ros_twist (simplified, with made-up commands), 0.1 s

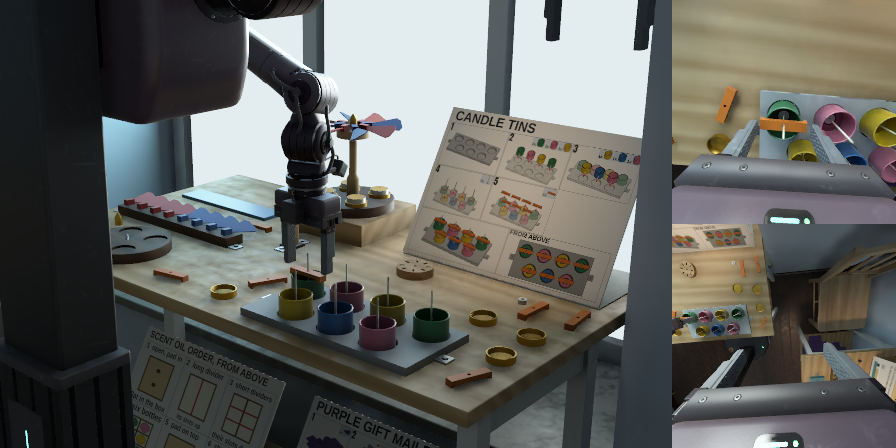R 393 -473 494, 0 0 -100, 0 -100 0, 110. L 397 26 74, 1 0 -100, -1 -100 0, 74. Base. Camera -787 -1080 665, 71 63 -31, 66 -75 0

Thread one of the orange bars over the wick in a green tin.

right_twist: {linear: {x: 0.000, y: 0.000, z: 0.000}, angular: {x: 0.00, y: 0.00, z: 0.00}}
right_gripper: {position: 0.110}
left_twist: {linear: {x: 0.004, y: -0.004, z: -0.009}, angular: {x: 0.00, y: 0.00, z: 0.00}}
left_gripper: {position: 0.034}
cmd_vel: {linear: {x: 0.000, y: 0.000}, angular: {z: 0.00}}
